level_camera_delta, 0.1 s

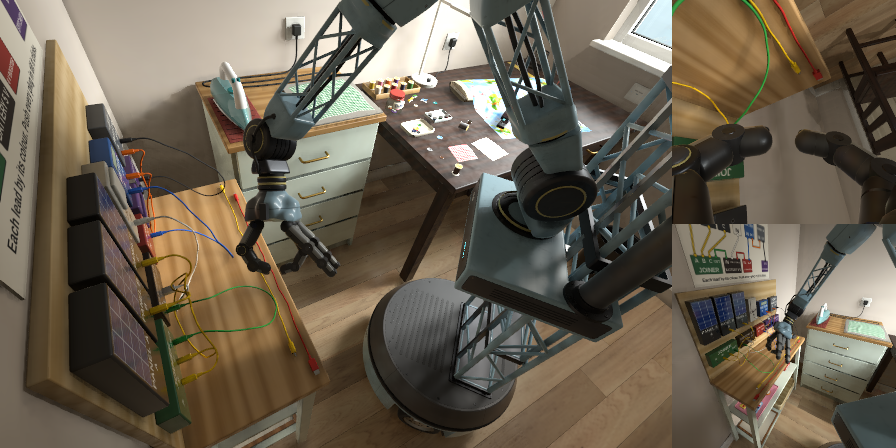R -69 612 389, 9 74 -67, 98 -19 -8, 20, tips 0 -23 158, 30 125 157, 0 20 160, -30 125 157. Base. Camera 1519, 8 75 66, 99 -10 0

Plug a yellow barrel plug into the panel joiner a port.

R514516477503483505499t500500500i500500500m500500500r500500500 B500500500
